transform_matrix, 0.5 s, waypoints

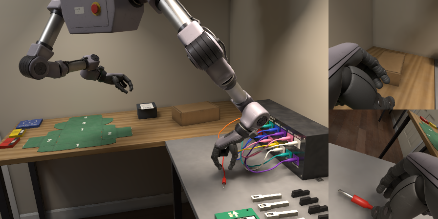R 42 -491 58, -9 -1 -100, -32 95 2, 23, tips 15 28 125, 22 66 126, 5 65 126, -11 40 66, -27 38 59. L 258 131 253, 11 -66 -75, -97 8 -21, 22, tips 15 -28 124, 22 -65 125, 5 -66 125, -11 -40 66, -27 -38 59. Base. Camera -904 -868 596, 79 53 -29, 54 -84 -6
right matrix: -0.945 -0.316 -0.086 0.042 -0.316 0.949 -0.012 -0.491 0.086 0.016 -0.996 0.058; gripper: 0.023; thumb: 0.015 0.028 0.125; index: 0.022 0.066 0.126; middle: 0.005 0.065 0.126; ring: -0.011 0.040 0.066; little: -0.027 0.038 0.059
left matrix: -0.200 -0.974 0.106 0.258 -0.750 0.083 -0.657 0.131 0.631 -0.211 -0.747 0.253; gripper: 0.022; thumb: 0.015 -0.028 0.124; index: 0.022 -0.065 0.125; middle: 0.005 -0.066 0.125; ring: -0.011 -0.040 0.066; little: -0.027 -0.038 0.059
base: 0.000 0.000 0.000

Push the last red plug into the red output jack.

right matrix: -0.933 -0.351 -0.086 0.031 -0.351 0.936 -0.015 -0.493 0.086 0.016 -0.996 0.031; gripper: 0.022; thumb: 0.015 0.027 0.125; index: 0.023 0.066 0.126; ring: -0.012 0.040 0.065; little: -0.027 0.038 0.060
left matrix: -0.201 -0.974 0.106 0.258 -0.750 0.083 -0.657 0.131 0.631 -0.211 -0.747 0.253; thumb: 0.014 -0.029 0.125; middle: 0.005 -0.067 0.125
